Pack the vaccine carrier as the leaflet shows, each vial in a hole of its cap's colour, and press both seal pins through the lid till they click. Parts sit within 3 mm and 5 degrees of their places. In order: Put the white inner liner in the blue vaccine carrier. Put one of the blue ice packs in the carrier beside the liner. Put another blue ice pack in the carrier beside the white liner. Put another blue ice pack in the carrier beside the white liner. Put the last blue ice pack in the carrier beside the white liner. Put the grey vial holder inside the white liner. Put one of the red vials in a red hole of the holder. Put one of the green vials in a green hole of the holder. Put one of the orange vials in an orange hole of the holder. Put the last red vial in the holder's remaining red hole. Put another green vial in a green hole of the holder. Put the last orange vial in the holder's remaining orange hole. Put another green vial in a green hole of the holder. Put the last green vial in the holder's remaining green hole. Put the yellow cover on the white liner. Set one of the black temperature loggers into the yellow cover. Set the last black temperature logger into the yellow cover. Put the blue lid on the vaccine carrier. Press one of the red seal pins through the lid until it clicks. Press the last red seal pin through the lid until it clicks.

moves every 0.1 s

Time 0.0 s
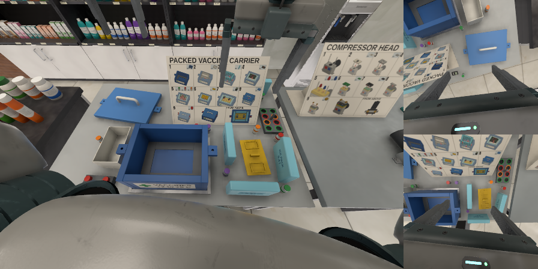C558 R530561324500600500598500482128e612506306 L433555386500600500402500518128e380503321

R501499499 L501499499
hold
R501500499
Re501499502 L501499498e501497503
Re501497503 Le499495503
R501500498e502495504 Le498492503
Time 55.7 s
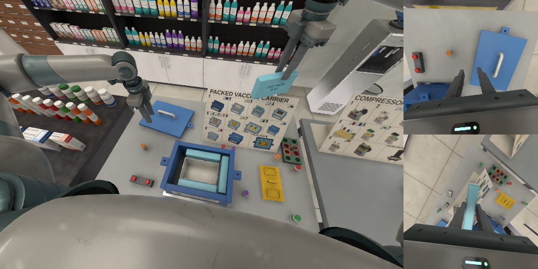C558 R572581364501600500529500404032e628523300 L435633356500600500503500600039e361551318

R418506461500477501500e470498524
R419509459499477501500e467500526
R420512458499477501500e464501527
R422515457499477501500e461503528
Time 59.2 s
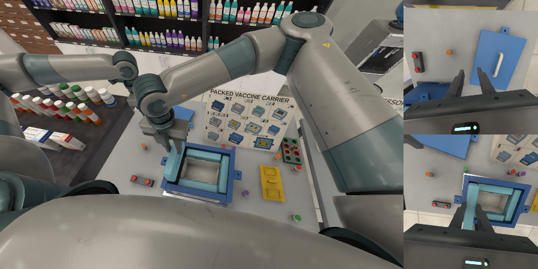C558 R473619304500600500598500480032e552539331 L436633357500600500503500600039e362551319

R500540498
R501545499
R501542498
R502535499
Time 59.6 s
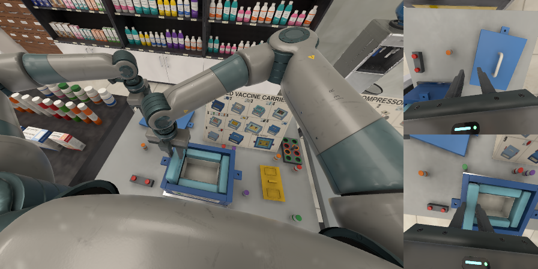C558 R473632304500600500598500480032e551547331 L436633357500600500503500600039e362551319

R501526498
R501519498
hold
hold
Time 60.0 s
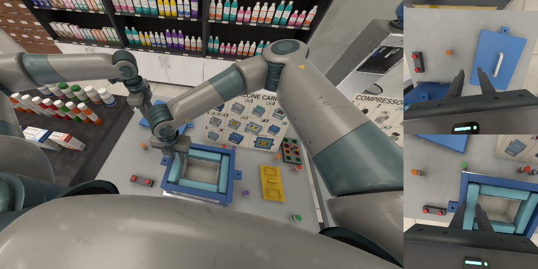C558 R473640304500600500598500480032e550552331 L436633357500600500503500600039e362551319

hold
R501499499
hold
hold
R501499498500500500510
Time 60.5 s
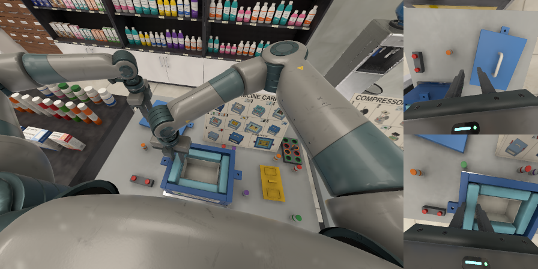C558 R473641304500600500598500480032e550552331 L436633357500600500503500600039e362551319

R500499498501500500508
hold
R501500499
hold
hold
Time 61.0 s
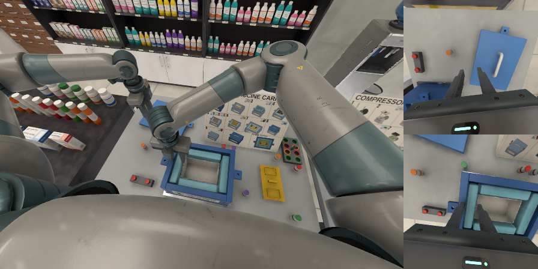C558 R473641304500600501598500480040e550552331 L436633357500600500503500600039e362551319

hold
hold
R505490499
R512482501
R533481505
